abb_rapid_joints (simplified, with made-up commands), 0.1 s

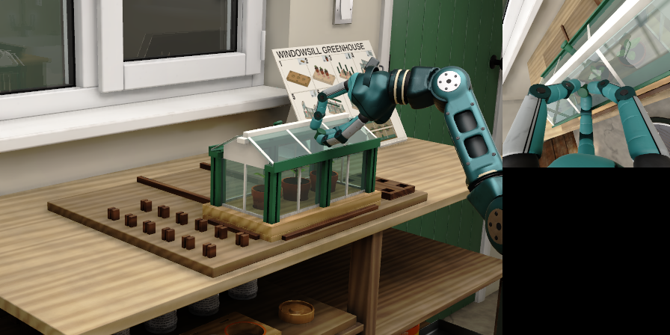R joints -26 8 128 53 -61 142, 425 327 1080, 32 69 -65, -17 -64 -75, 13, tips 0 -19 152, 10 6 151, -13 7 152. Torso joints 712. Base. Camera -995 363 1380, 97 6 -25, 7 -100 3
MoveAbsJ [-25.5,7.8,128.3,52.5,-60.8,141.6], v10, fine, tool0;
g_MoveTo 13.0;
Set_thumb [0.0,-18.7,152.4];
Set_index [9.7,5.6,151.2];
Set_middle [-12.5,7.2,152.0];
Set_torso [712.3];
Set_base [0.0,0.0,0.0];

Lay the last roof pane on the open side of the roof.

MoveAbsJ [-25.6,7.8,128.0,52.5,-60.6,141.4], v20, fine, tool0;
g_MoveTo 18.8;
Set_thumb [0.0,-22.3,151.9];
Set_index [14.8,8.2,151.1];
Set_middle [-16.6,9.8,151.9];
Set_base [0.3,0.0,0.0];
